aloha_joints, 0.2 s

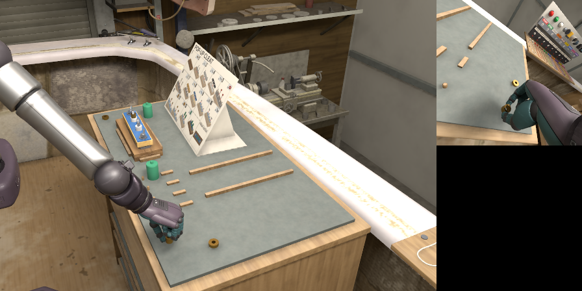R joints 60 42 13 94 41 19 -72, 482 -385 49, 0 0 -100, 96 -28 0, 5, tips 15 33 124, 15 62 125, 7 44 68, -10 40 60, -21 40 54. Torso joints 705. Base. Camera 266 -1140 792, 36 77 -52, 91 -42 0
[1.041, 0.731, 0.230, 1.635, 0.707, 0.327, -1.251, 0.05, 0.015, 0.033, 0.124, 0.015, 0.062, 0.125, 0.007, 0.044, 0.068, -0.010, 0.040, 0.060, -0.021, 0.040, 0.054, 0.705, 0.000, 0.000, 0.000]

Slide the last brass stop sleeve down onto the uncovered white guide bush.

[1.031, 0.637, 0.328, 1.757, 0.689, 0.350, -1.329, 0.00, 0.016, 0.041, 0.122, 0.016, 0.054, 0.123, 0.007, 0.044, 0.066, -0.010, 0.041, 0.058, -0.021, 0.040, 0.052, 0.705, 0.000, 0.000, 0.000]
